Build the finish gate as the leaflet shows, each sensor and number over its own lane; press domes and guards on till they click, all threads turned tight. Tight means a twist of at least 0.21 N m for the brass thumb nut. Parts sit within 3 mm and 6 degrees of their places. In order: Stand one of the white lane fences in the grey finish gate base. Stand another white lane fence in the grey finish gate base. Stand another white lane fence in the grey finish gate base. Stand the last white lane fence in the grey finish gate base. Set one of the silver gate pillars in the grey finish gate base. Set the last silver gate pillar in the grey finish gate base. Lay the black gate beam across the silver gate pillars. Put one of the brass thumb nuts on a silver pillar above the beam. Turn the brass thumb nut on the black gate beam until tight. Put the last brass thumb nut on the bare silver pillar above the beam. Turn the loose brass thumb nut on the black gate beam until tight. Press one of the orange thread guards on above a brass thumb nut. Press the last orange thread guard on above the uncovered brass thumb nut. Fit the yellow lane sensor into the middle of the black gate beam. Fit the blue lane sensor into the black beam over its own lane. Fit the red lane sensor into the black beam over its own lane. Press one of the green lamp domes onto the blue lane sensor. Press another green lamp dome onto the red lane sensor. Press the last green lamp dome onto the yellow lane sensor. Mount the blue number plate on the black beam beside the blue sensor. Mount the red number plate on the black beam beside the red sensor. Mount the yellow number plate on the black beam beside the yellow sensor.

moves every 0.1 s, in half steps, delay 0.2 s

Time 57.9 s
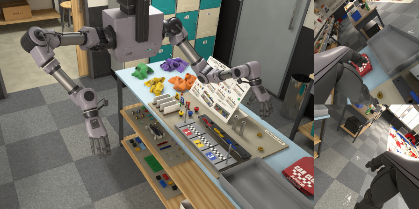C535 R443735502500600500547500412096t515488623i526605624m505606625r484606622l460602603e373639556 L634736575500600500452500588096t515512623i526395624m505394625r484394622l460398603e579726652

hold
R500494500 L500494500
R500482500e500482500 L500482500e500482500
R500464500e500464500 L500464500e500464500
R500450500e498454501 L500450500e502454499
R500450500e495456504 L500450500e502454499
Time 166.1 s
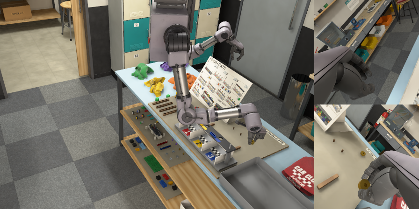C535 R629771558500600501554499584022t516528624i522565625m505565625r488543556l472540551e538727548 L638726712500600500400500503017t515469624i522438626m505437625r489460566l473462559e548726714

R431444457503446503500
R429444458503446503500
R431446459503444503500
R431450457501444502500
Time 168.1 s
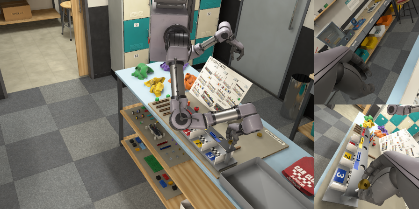C535 R599760541500600502477498597022t516528624i522565625m505565625r488543556l472540551e528710518 L638726712500600500400500503017t515469624i522438626m505437625r489460566l473462559e548726714

R500508500
hold
hold
hold
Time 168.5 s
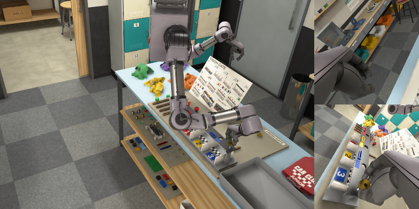C535 R599761541500600502477498597022t516528624i522565625m505565625r488543556l472540551e528711520 L638726712500600500400500503017t515469624i522438626m505437625r489460566l473462559e548726714

R500508500
R500518500
R498522501
R500520500
R500512500
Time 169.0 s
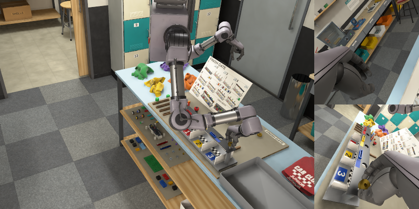C535 R599764541500600502477498597022t516528624i522565625m505565625r488543556l472540551e528713521 L638726712500600500400500503017t515469624i522438626m505437625r489460566l473462559e548726714

Rt500513496m500493497
hold
hold
R500500500499544498500t501515496m500492497
R498500501499590498500t502517495i499492498m500491496
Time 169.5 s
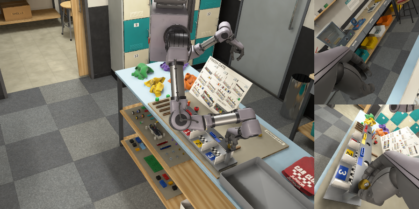C535 R599766541500600502477498597021t515528624i522564625m505565625r488543556l472540551e528714523 L638726712500600500400500503017t515469624i522438626m505437625r489460566l473462559e548726714

R497500500500608497500t502519494
R500500500500612497500m500490496
R500500500500610497500t502517495
R500500503500608497500i499491497m500489496
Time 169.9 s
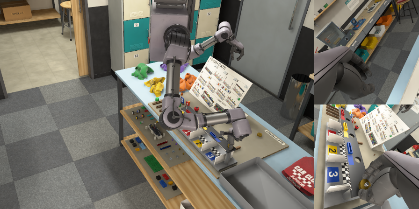C535 R599766541501600501538499592021t515530624i522565625m505566625r488543556l472540551e511701511 L638726712500600500400500503017t515469624i522438626m505437625r489460566l473462559e548726714

R501500504500608497500
R503500503500608497500
R501498502497612497500
R503498500497612497500
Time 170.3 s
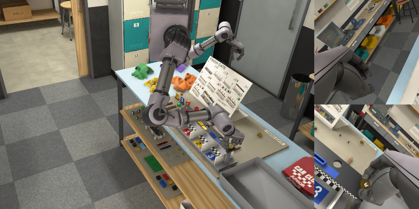C535 R599766542501600500596499528021t515529624i522564625m505565625r488543556l472540551e495709525 L638726712500600500400500503017t515469624i522438626m505437625r489460566l473462559e548726714

R503500500497612500500
R502498499497610500500
R503498500497612500500
R503498500496612501500
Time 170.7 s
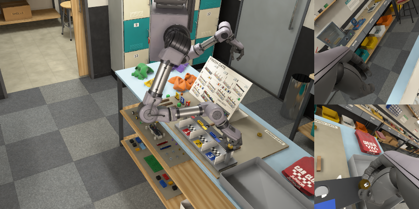C535 R599766542501600499591498459021t515529624i522564625m505565625r488543556l472540551e497727562 L638726712500600500400500503017t515469624i522438626m505437625r489460566l473462559e548726714

R502498499497610503500
R502498499498610501500
R502498499498612501500
R502498499497604503500
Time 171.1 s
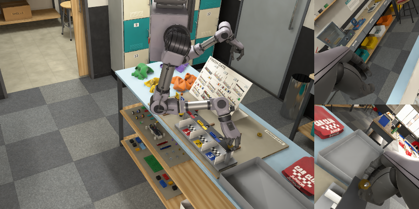C535 R600766541500600498533498406021t515529624i522565625m505565625r488543556l472540551e515732583 L638726712500600500400500503017t515469624i522438626m505437625r489460566l473462559e548726714

R500496500497566503500
hold
hold
hold
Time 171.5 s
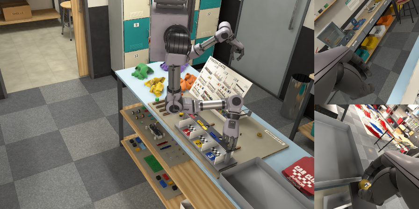C535 R600766541499600498475497403021t515529624i522565625m505565625r488543556l472540551e528732583 L638726712500600500400500503017t515469624i522438626m505437625r489460566l473462559e548726714

R499496498502500499500t501508498i500496499m500495498
R499494498505492496500t500499500i500499500m500499500
R500496500504456499500i500501500m500501500
R500498500501416502500
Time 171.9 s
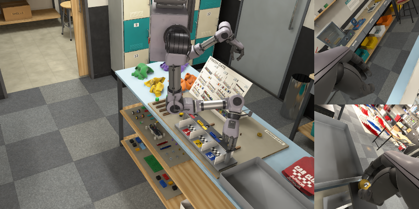C535 R600766541500600499477499403023t516528624i522565625m505566625r488543556l472540551e527732583 L638726712500600500400500503017t515469624i522438626m505437625r489460566l473462559e548726714

R497500503500396500500t499500500i500502500m500501500
R496500501500392500500m500502500
R497500500500388500500t499497500i500504500m500504500
R500500500502390499500t500496500
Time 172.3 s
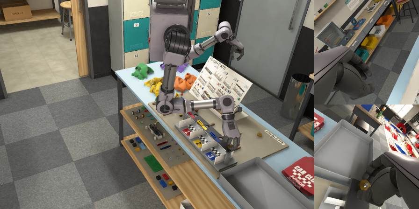C535 R600766541499600499552500415027t515526625i522567625m505568625r488543556l472540551e510731579 L638726712500600500400500503017t515469624i522438626m505437625r489460566l473462559e549726714

R498500501502388499500t500497499
R498500501502388499500t500499500r500499502l500499502
R498498501503392500500r500498506l500499504
R498498501503390500500i500501500r500497507l500499504
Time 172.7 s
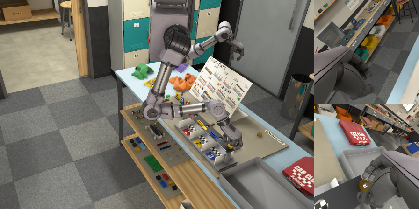C535 R600766542499600498598500479033t515523624i523570625m505571625r488542557l472539552e495724553 L638726712500600500400500503017t515469624i522438626m505437625r489460566l473462559e549726714

R497500500503388500500r500498506l500499505
R499500498504388502500r500499504l500499504
R500500497504390502500l500499504
R500500497504394502500
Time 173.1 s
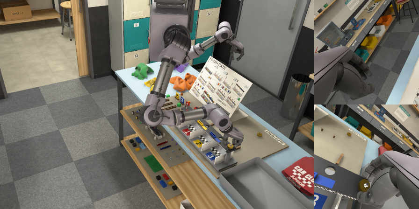C535 R599766542499600498587502549033t515523625i523571625m505571625r489540564l473538557e500705518 L638726711500600500400500503017t515469624i522438626m505437625r489460566l473462559e549726714

R499498498504392502500r500500501
R502496499504390502500
R503498500504388502500
R501498502503396503500
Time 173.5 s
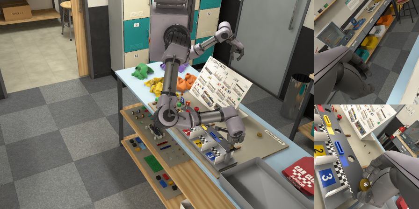C535 R599766541500600499516501599033t515523625i523571625m505571625r489540566l473538560e516705514 L638726711500600500400500503017t515469624i522438626m505437625r489460566l473462559e549726714

R501498502501434502500
hold
hold
hold
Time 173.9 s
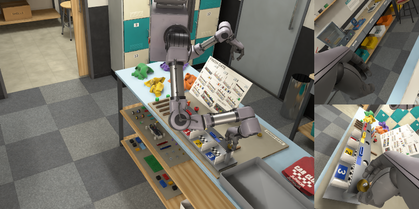C535 R599765541500600500477500597033t515523625i523571625m505571625r489540566l473538560e528714523 L638726712500600500400500503017t515469624i522438626m505437625r489460566l473462559e549726714

Rt500502500i500499500m500498500
R498500501t500506500i500496500m500495500
R498502501501502502500m500495500
R500502500500510500500t500501500i500496500m500496500
